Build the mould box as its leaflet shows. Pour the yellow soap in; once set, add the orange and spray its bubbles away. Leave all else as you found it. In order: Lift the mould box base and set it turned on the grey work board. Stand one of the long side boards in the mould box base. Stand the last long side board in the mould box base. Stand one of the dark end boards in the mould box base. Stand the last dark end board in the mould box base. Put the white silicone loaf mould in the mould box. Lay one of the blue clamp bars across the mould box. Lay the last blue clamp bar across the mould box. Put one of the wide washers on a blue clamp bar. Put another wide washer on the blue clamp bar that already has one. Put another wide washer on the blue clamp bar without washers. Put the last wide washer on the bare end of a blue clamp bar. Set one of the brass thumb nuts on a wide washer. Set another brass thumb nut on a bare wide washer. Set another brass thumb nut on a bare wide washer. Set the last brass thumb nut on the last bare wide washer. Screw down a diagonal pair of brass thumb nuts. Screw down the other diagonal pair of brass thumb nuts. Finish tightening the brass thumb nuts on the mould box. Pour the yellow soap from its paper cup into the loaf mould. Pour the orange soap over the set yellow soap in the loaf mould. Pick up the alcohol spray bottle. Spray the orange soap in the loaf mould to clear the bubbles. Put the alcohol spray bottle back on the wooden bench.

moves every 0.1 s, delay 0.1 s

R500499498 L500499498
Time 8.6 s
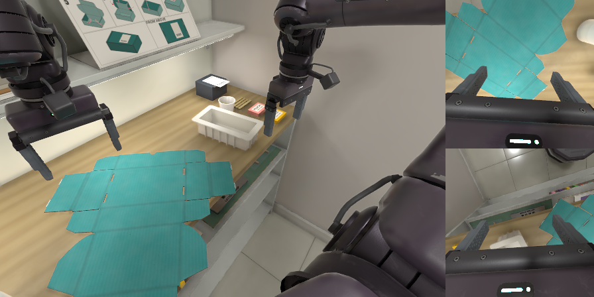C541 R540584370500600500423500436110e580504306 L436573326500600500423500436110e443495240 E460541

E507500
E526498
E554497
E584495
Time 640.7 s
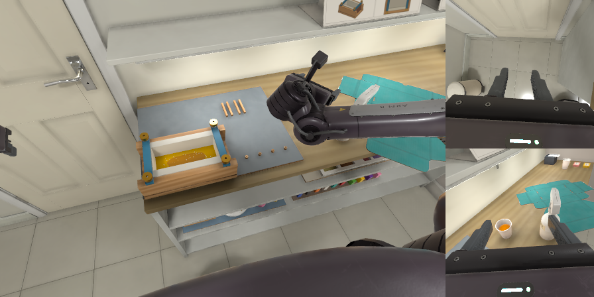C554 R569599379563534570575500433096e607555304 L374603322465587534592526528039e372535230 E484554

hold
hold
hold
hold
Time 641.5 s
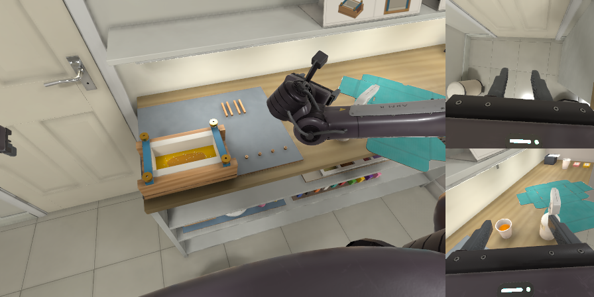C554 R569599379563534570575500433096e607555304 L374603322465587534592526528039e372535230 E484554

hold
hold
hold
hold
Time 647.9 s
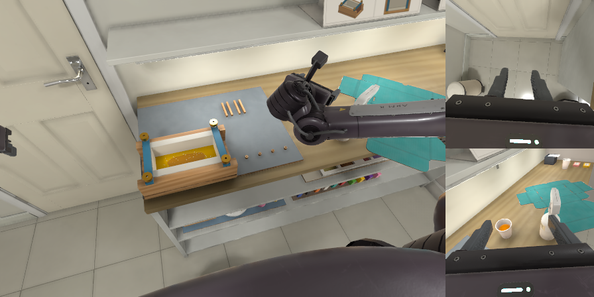C554 R569599379563534570575500433096e607555304 L374603322465587534592526528039e372535230 E484554

hold
hold
hold
hold
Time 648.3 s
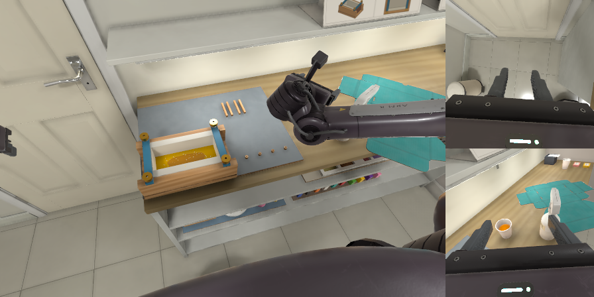C554 R569599379563534570575500433096e607555304 L374603322465587534592526528039e372535230 E484554

hold
hold
hold
hold
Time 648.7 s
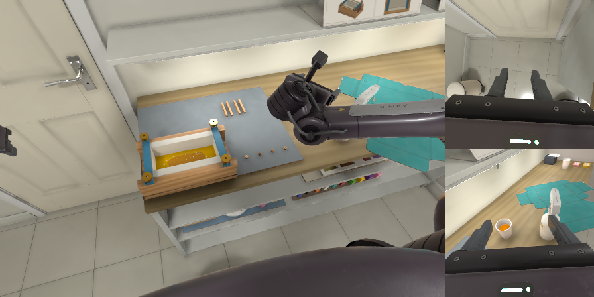C554 R569599379563534570575500433096e607555304 L374603322465587534592526528039e372535230 E484554

hold
hold
hold
hold
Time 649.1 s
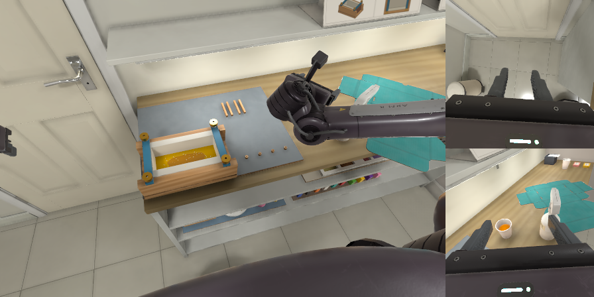C554 R569599379563534570575500433096e607555304 L374603322465587534592526528039e372535230 E484554

hold
hold
hold
hold
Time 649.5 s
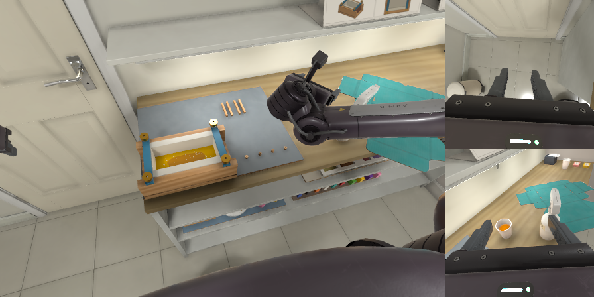C554 R569599379563534570575500433096e607555304 L374603322465587534592526528039e372535230 E484554

hold
hold
hold
hold
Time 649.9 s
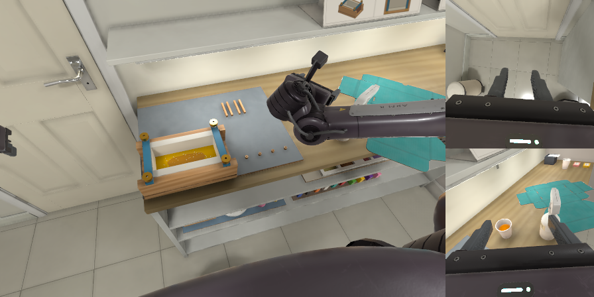C554 R569599379563534570575500433096e607555304 L374603322465587534592526528039e372535230 E484554

hold
hold
hold
hold
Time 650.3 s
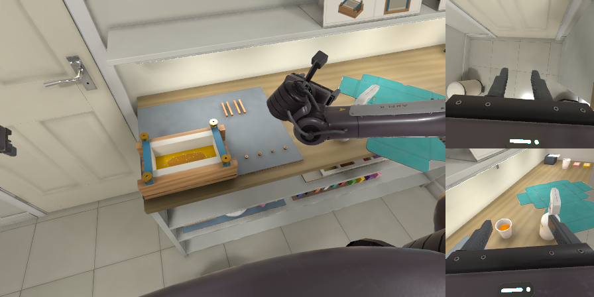C554 R569599379563534570575500433096e607555304 L374603322465587534592526528039e372535230 E484554

hold
hold
hold
hold
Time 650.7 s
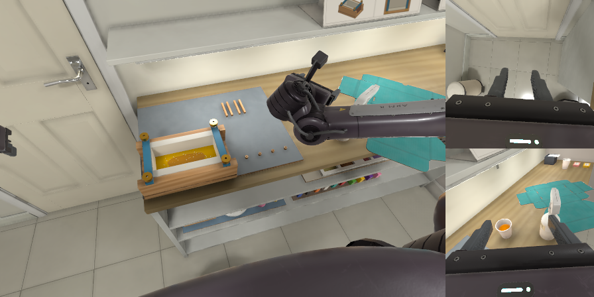C554 R569599379563534570575500433096e607555304 L374603322465587534592526528039e372535230 E484554

hold
hold
hold
hold
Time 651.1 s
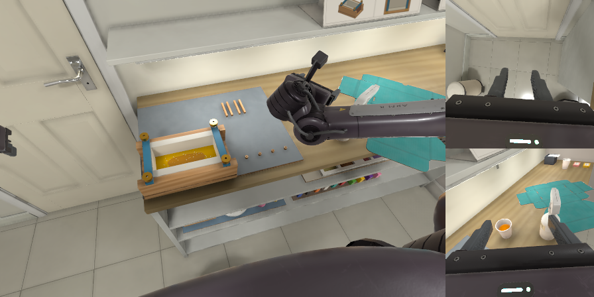C554 R569599379563534570575500433096e607555304 L374603322465587534592526528039e372535230 E484554

hold
hold
hold
hold
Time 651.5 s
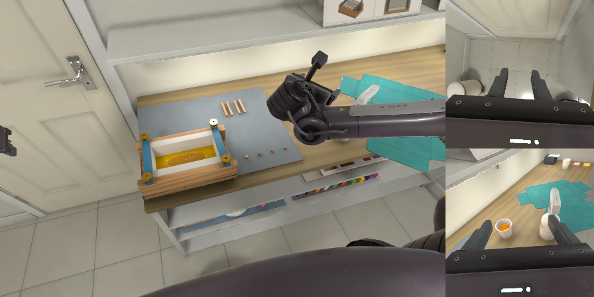C554 R569599379563534570575500433096e607555304 L374603322465587534592526528039e372535230 E484554

hold
hold
hold
hold
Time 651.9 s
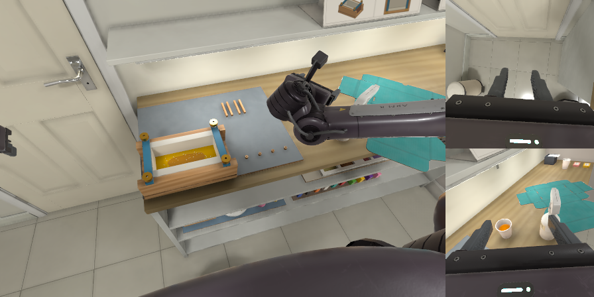C554 R569599379563534570575500433096e607555304 L374603322465587534592526528039e372535230 E484554

hold
hold
hold
hold
